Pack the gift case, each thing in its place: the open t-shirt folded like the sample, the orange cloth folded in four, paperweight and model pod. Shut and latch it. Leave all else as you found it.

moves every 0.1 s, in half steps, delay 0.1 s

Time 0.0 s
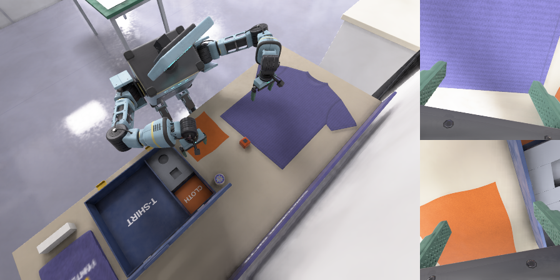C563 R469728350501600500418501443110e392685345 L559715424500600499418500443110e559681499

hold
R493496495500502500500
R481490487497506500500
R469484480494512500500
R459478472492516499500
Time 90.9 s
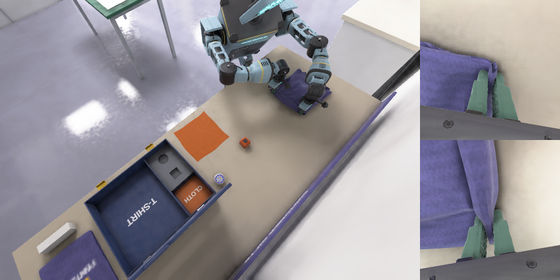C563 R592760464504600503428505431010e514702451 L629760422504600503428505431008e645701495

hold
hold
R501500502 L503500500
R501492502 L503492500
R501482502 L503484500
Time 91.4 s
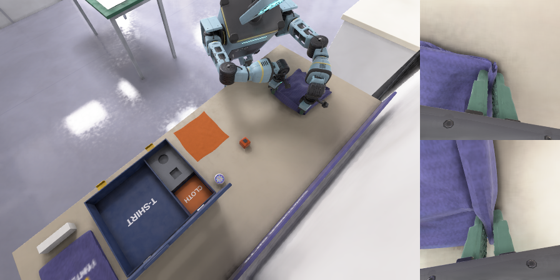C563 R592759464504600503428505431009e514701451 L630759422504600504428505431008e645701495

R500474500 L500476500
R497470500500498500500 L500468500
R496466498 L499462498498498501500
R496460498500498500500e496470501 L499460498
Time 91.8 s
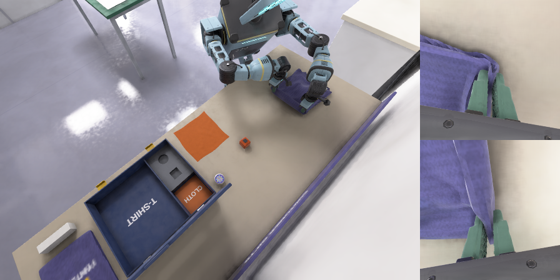C563 R592753464504600503428505430009e513698451 L630752422504600503428505430008e645698495

R495454497e493468501 L497458500
R492452494500498503500 L496452498498498501500
R489450494500496503500 L496450498498496501500
R491448492498496501500 L496446498498494501500e492466499
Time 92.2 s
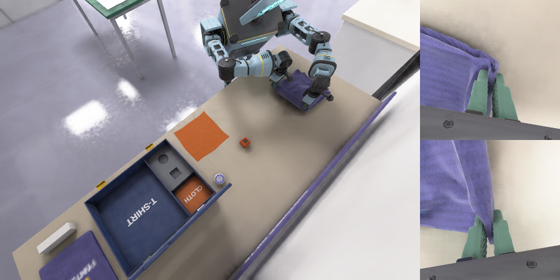C563 R590742463502600503430504429009e512692452 L629742422503600502430504429008e644693495

R489450494498496501500 L494450500500494503500
R488450492498494501500 L496448498498496501500
R488450492498494501500 L496452498498494501500
R488448492497494503500 L496450498497494503500
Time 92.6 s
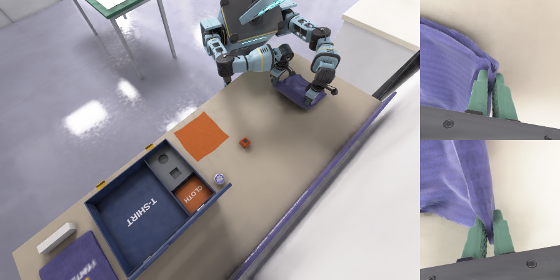C563 R587730461501600501433502426009e511686452 L628730421501600502433502426008e642687496

R485450492497494503500 L494450500497494503500
R485450489497494503500 L494448500497494503500
R484450488497492503500 L493450498497492503500
R480448486495490504500 L493450498495490504500
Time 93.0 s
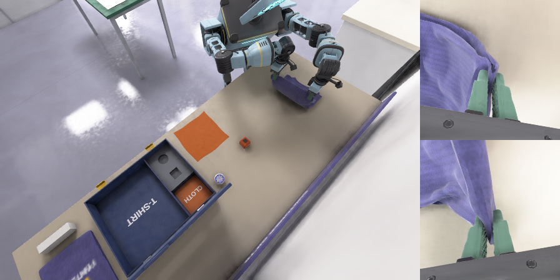C563 R584719459499600499437499422009e509681453 L626719421499600499437499422008e640682496

R477450483494490505500e487464509 L490450498494488505500
R473448478492488507500e482446516 L489450499493486504500
R469448477492484507500e479450516 L489448499491486505500
R466448474491482508500e479462513 L487448501488484508500
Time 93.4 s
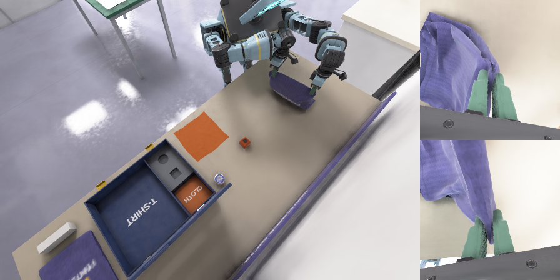C563 R579709455496600494444493418009e505671456 L624709421496600494444493417008e639677497

R464450471488482508500 L487448501488482508500
R465450469487480509500 L487450501488480508500e512474516
R465450469487480509500 L483450502485480508500e516470518
R465450469485480508500 L486452505485480508500
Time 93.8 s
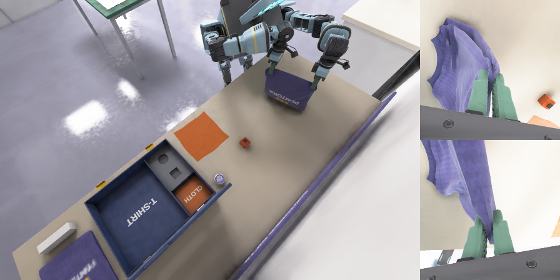C563 R570696447492598482459480411009e501665458 L620696422492598482459480411008e642671501

R468452470484480506500 L486452505485482508500
R472454471486482505500 L486454505487482506500
R472454474487482506500 L487456506486482505500
R473458476485482508500 L485456508486482505500
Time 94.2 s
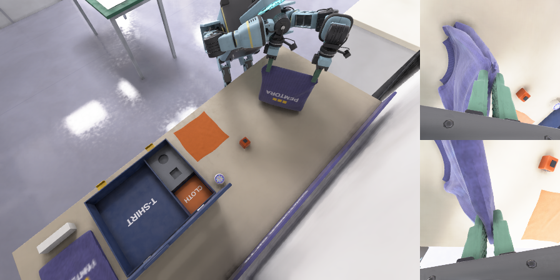C563 R563686441491595471472469409009e497661460 L617686423491595470472469409008e646667505

R475458474484482506500 L487456509484482506500
R473458473483480505500e472480511 L485456510483482505500
R473456473481480503500e471480512 L484460512483480505500
R475458474481480503500e471484509 L481460512481480503500
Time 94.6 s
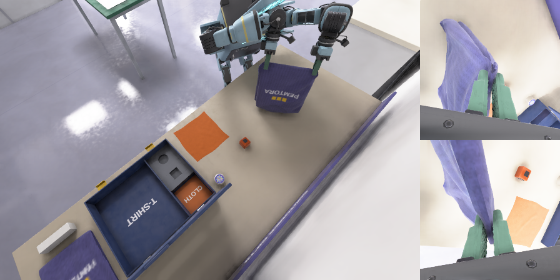C563 R559678436493591459484458410009e491657462 L614678425493591459485458410008e649663510

R478460474481480503500 L484460512483482502500
R479460473481482503500 L484460512483482502500e506488513
R480462475481482503500 L484462512483482502500e505498506
R483462478482482500500 L485462513482482500500e505502503
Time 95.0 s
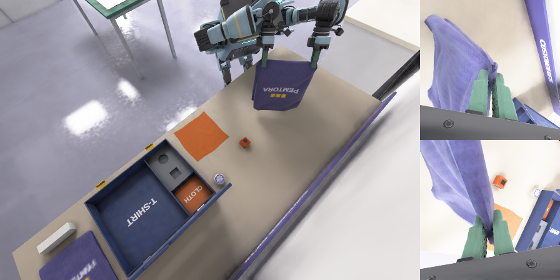C563 R554670430498584447498446416009e485655464 L610670428498585447498447415008e651660513

R486464478482482500500 L488462513482482500500
R488466481483484499500e479504500 L489466512483484499500
R491468484484484500500 L489468512483486499500e498496501
R494472484484486500500 L492470512486486499500
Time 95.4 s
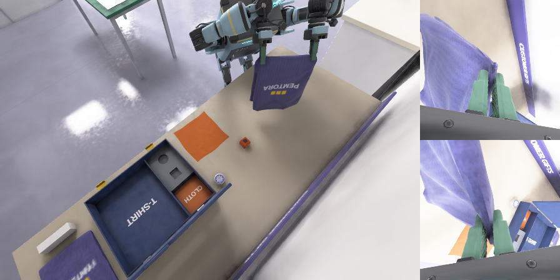C563 R551661425507576436508435424009e480656464 L608661431507576436508435424007e651659514

R497472487485486498500 L495472512487486498500
R498470489486488499500 L495470512487488498500e497494503
R496470490486488499500 L494474511487488498500e496502495
R498474489487488498500 L494476511487488498500
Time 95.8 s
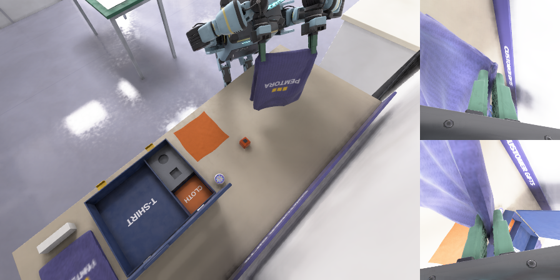C563 R551656423513570430513429431009e476655465 L607656433513570430513429431007e650657514

R498478489487488498500 L494476511487488498500
R499478490487490498500 L495476510487490498500
R501480492490490498500 L495478510490492498500
R502482493490492498500 L498482507492492497500
